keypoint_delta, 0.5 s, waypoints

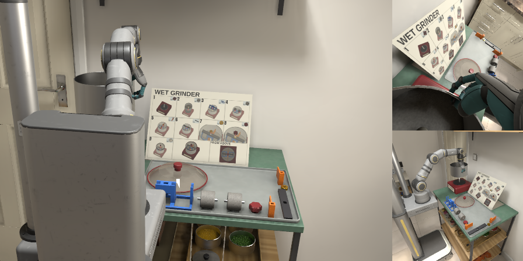R -223 406 1389, -50 83 25, 80 56 -23, 2, tips 15 38 99, 27 50 102, 1 55 101. Base. Camera 1506, 2 37 93, 100 -4 0

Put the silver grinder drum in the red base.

R506514498493494501485490503t506527480i490482491m504479491 B500500500
